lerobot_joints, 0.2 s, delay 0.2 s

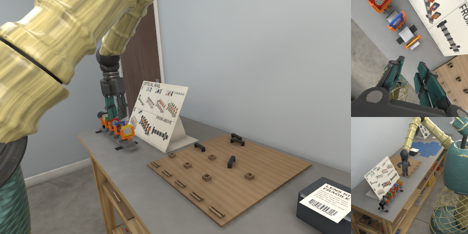R joints 133 17 52 114 -55 -58 61, 609 43 1049, 0 0 -100, 19 -98 0, 36. Torso joints 638. Base. Camera -7 -617 1284, 81 50 -30, 50 -86 -8
{"j1.pos": 133.4, "j2.pos": 17.0, "j3.pos": 52.0, "j4.pos": 113.8, "j5.pos": -55.0, "j6.pos": -58.0, "j7.pos": 61.4, "grip.pos": 32, "t1.pos": 638.2, "forward.pos": 0.0, "left.pos": 0.0, "turn_left.pos": 0.0}

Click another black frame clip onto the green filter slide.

{"j1.pos": 135.7, "j2.pos": 28.0, "j3.pos": 48.7, "j4.pos": 122.6, "j5.pos": -60.4, "j6.pos": -59.1, "j7.pos": 50.4, "grip.pos": 32, "t1.pos": 638.6, "forward.pos": -0.1, "left.pos": 0.0, "turn_left.pos": 0.0}
